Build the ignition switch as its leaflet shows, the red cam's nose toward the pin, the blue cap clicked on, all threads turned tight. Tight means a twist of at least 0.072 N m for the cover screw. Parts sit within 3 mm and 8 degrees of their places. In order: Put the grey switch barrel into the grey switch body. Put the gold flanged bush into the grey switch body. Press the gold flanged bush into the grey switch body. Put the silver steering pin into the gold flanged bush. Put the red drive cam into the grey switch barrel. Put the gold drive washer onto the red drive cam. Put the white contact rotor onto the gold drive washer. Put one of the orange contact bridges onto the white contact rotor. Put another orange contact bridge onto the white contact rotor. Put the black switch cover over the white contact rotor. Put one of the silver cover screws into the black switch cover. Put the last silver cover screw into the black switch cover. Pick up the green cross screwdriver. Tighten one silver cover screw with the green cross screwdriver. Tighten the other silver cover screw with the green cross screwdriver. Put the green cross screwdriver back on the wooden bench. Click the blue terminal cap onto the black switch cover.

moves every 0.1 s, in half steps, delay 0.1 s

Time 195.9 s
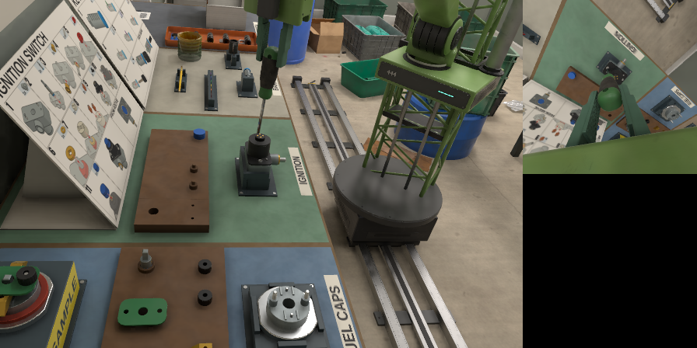C536 R516583444500600500586500449032e588493530

R499498504500420500500
R497500506500420500500
R497500506500420500500
R496498504500420500500
R496498504500420500500
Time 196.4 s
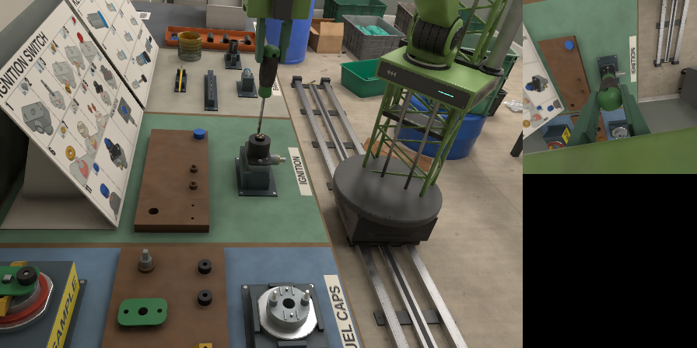C536 R515583446501600500596499529032e587493531

R493500504499418501500
R494500503499418501500
R493498502500420500500
R494502500500432500500
R496510502500454500500
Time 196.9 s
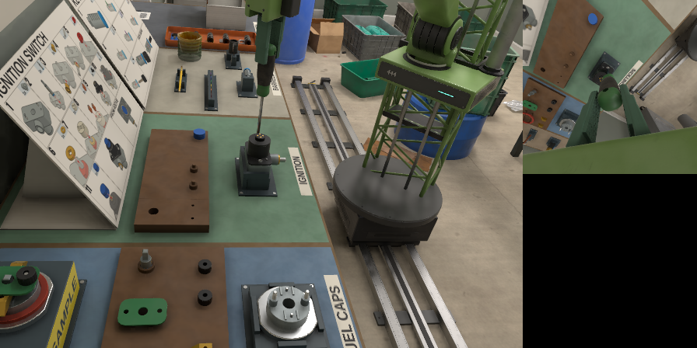C536 R513582446500600500550500587032e587493532

R500510500500474500500
R499506499
hold
hold
R503502500500534500500
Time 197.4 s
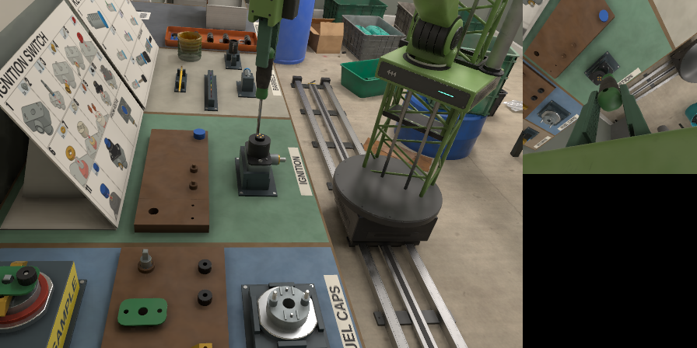C536 R513584446500600500534500594032e586493531

R506502500500568500500
R507502498500580500500
R506502497500580500500
R506502497500580500500
R504502496500580500500
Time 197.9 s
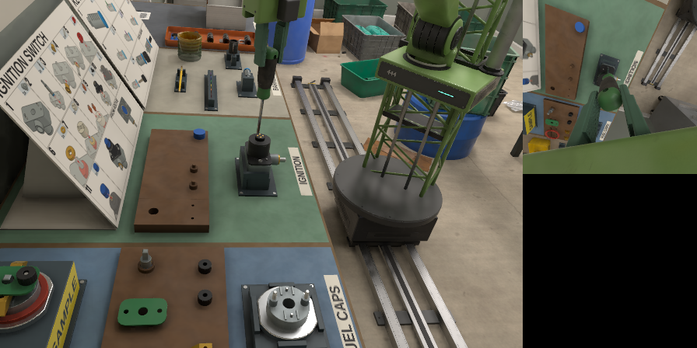C536 R514584446500600500578500562032e587493531

R504502496499578499500
R504502496500578500500
R503502494500580500500
R501502493500580500500
R501502493500580500500
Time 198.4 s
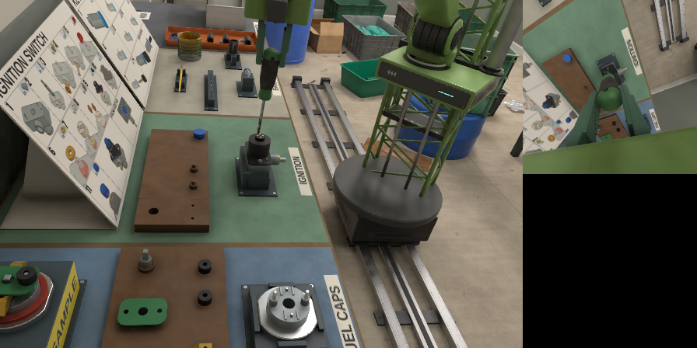C536 R516584445500600500599500484032e588493531

R501502493500580500500
R498502493500578500500
R497502494500578500500
R497502494500580500500
R497502494499580501500
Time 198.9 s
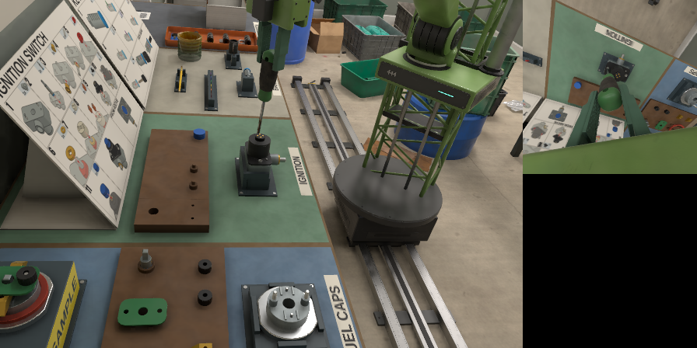C536 R515584443501600500567500426032e587495529

R496502496499580501500
R496502496500582500500
R493502496500582500500
R494502497500582500500
R493502499500582500500
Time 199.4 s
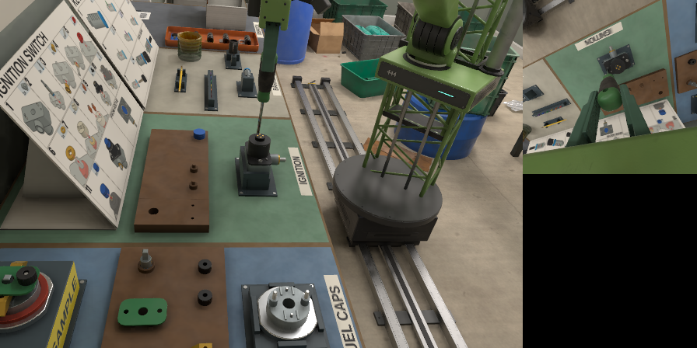C536 R514584442501600500489500401032e586496529

R494502500500582500500
R494502500501582501500
R493502502501582501500
R494502503500584500500
R493502504500584500500
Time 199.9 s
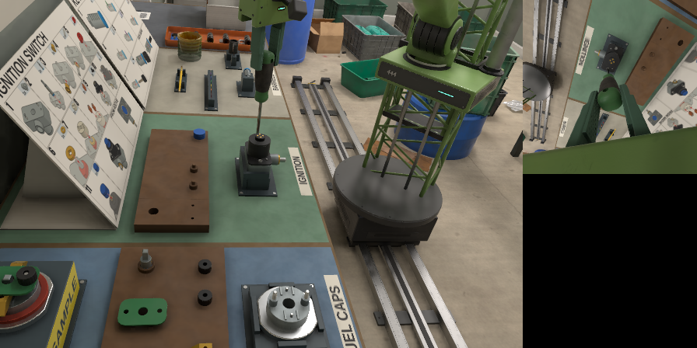C536 R512584442500600500422500437032e585497528

R496502504500582500500
R496502504500582500500
R497502506500582500500
R497502506501582499500
R499502507501582499500
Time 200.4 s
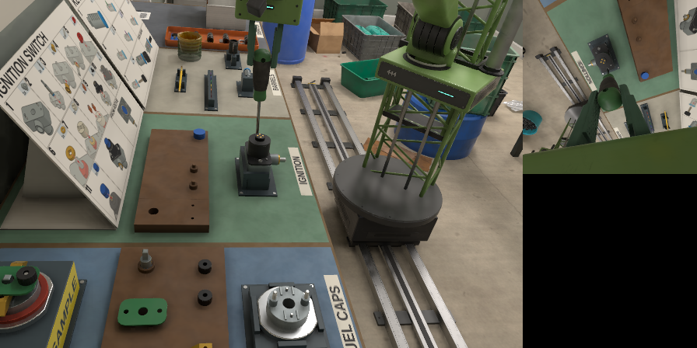C536 R511584443500600499401500510032e585496529

R499500507501570499500
R500494503501530499500
R500490500500486500500
R503492497500450500500
R501496496500428500500
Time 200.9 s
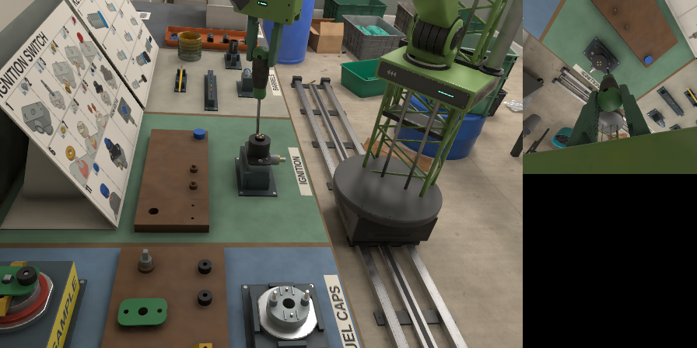C536 R511583444500600500407500536032e585496530

R501500493500420500500
R503498494500420500500
R503498494500420500500
R504500496500420500500
R506500497500420500500
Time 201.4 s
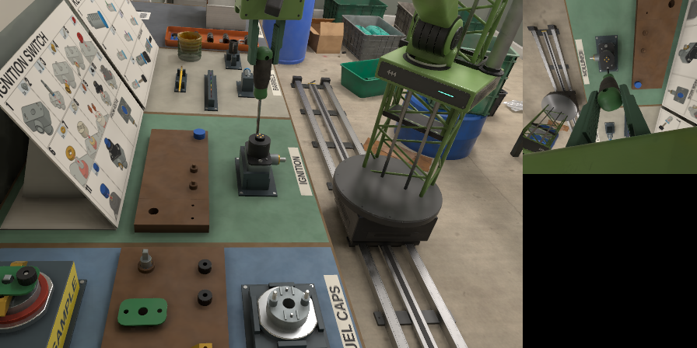C536 R512583442500600500407500463032e585497529

R506498497500420500500
R506500497499418499500
R507500498499418499500
R506498500500420500500
R506498500500420500500
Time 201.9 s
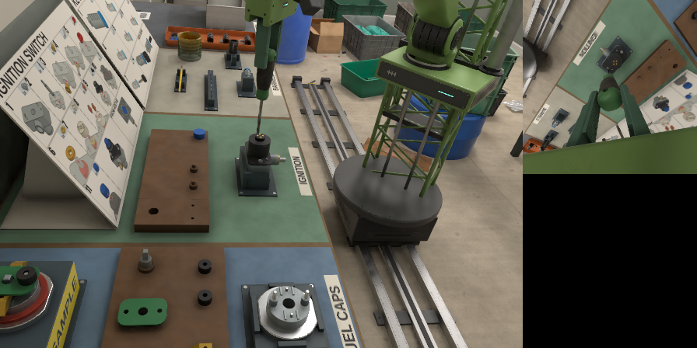C536 R513583442501600500452500412032e586496529

R507500501500420500500
R506500503500420500500
R506500503500420500500
R504502504500420500500
R506500505500418500500
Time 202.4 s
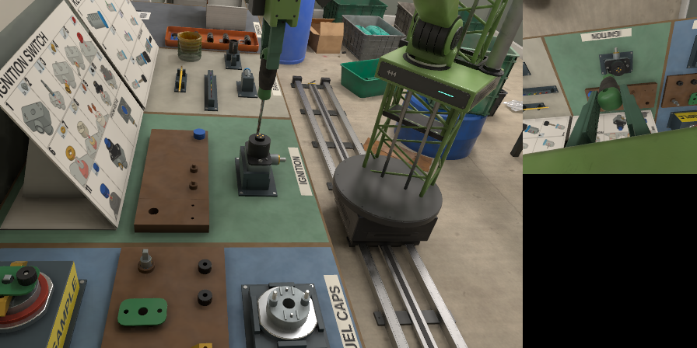C536 R515583442500600500533500406032e587495529

R503498506500418500500
R503500506500420500500
R502500507500420500500
R500500506500420500500
R499500507500420500500
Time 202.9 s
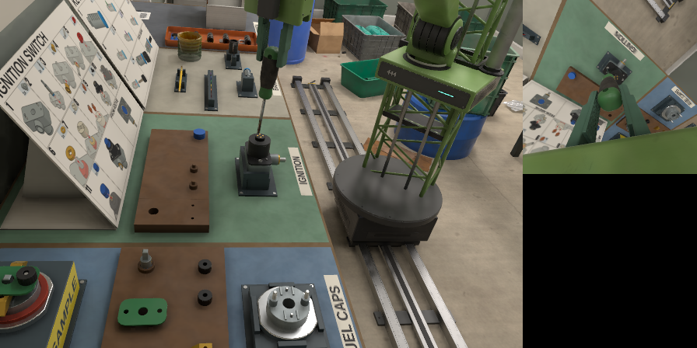C536 R516583444500600500589500455032e588493530

R499498507500420500500
R497498506500420500500
R496500504500420500500
R496500504500418500500
R496498504500418500500
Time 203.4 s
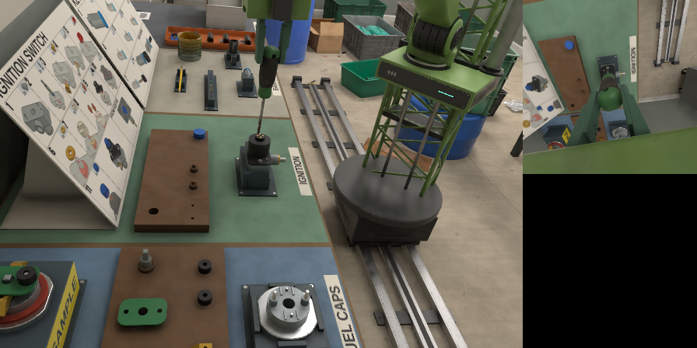C536 R515583445500600500598499522032e587493531

R494498503500420500500
R494500503500420500500
R494500503499420501500
R494502503499430501500
R496508502500454500500
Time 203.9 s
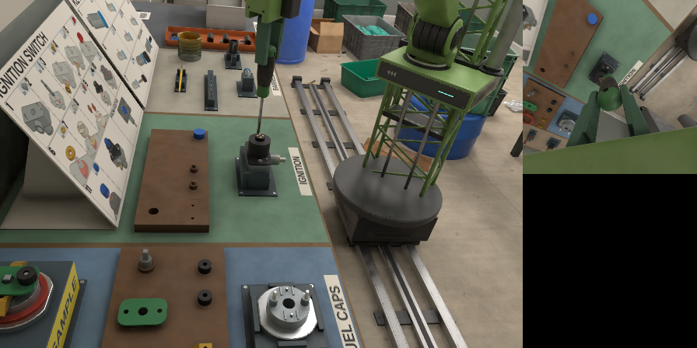C536 R514583446500600500550500587032e587493532

R499510499500476500500
R499506499500490500500
hold
hold
R503502500500534500500
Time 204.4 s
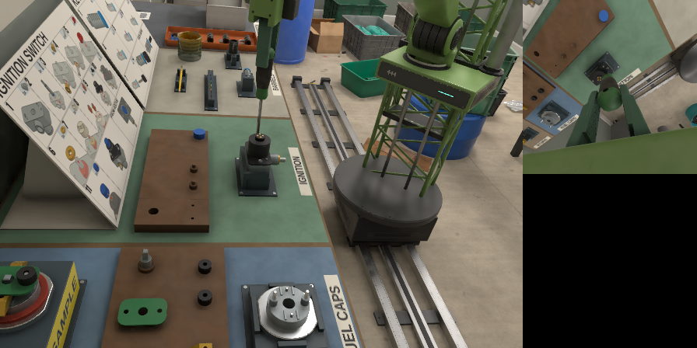C536 R513584446500600500534500594032e586493531

R504502498500568500500
R506502497500582500500
R506502497500582500500
R506502497500582500500
R504502496499582499500
